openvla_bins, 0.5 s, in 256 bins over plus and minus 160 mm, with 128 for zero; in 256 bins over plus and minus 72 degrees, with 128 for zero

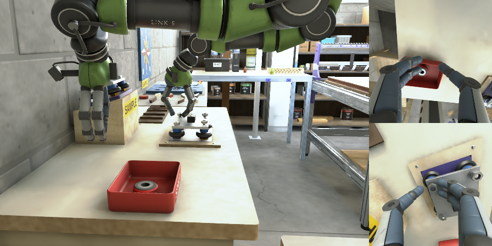R -20 -38 1068, 0 97 24, 96 7 -28, 27, tips 0 -22 146, 12 22 147, -12 22 147. L -170 14 634, 0 97 24, 0 -24 97, 32, tips 0 25 145, 12 -25 146, -12 -25 147. Base. Camera 291, 0 -97 -24

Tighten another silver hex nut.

128 130 129 128 124 127 22 128 132 128 128 119 128 128 119 128 128 128 128 128 128 128 66 128 128 128 128 128 128 128 128 128 128 128 128
